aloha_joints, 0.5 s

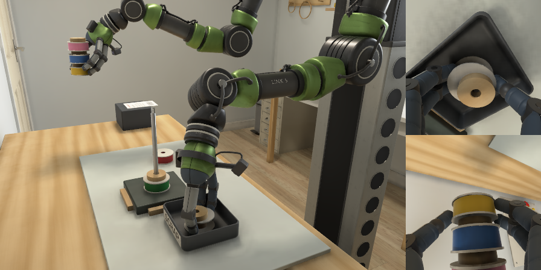R joints 7 18 96 -12 -59 -111, 728 -261 248, 58 35 -73, -52 86 0, 50, tips 0 -33 145, 12 34 147, -12 34 147. L joints 1 13 76 -31 -63 -127, 596 282 32, 0 0 -100, 69 73 0, 42, tips 0 30 146, 12 -28 146, -12 -29 147. Torso joints 752. Base. Camera 808 758 388, -39 -85 -34, -91 42 0
[0.020, 0.230, 1.334, -0.544, -1.092, -2.210, 0.33, 0.000, 0.030, 0.146, 0.012, -0.028, 0.146, -0.012, -0.029, 0.147, 0.121, 0.317, 1.671, -0.217, -1.033, -1.934, 0.40, 0.000, -0.033, 0.145, 0.012, 0.034, 0.147, -0.012, 0.034, 0.147, 0.752, 0.000, 0.000, 0.000]

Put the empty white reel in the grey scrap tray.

[0.018, 0.227, 1.356, -0.541, -1.109, -2.219, 0.52, 0.000, 0.042, 0.146, 0.012, -0.040, 0.147, -0.012, -0.040, 0.147, 0.122, 0.317, 1.672, -0.217, -1.034, -1.934, 0.28, 0.000, -0.020, 0.142, 0.012, 0.022, 0.145, -0.012, 0.022, 0.145, 0.752, 0.000, 0.000, 0.000]
